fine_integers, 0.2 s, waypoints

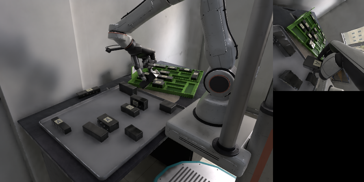R 448 1 159, -42 -8 -91, 19 -98 -1, 31, tips 21 30 177, 22 101 178, 9 64 89, -14 61 80, -31 59 72. Camera -193 733 573, 62 -63 -46, -71 -70 0
44819,139,15886,30177,2955,-6739,3113,2124,2986,17674,2192,10097,17820,888,6359,8874,-1405,6089,7967,-3117,5949,7204

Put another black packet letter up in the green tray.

49942,-4081,15562,30764,3688,-3391,1585,2204,5118,17264,2440,7902,17310,888,6360,8859,-1425,6145,7952,-3066,5947,7194
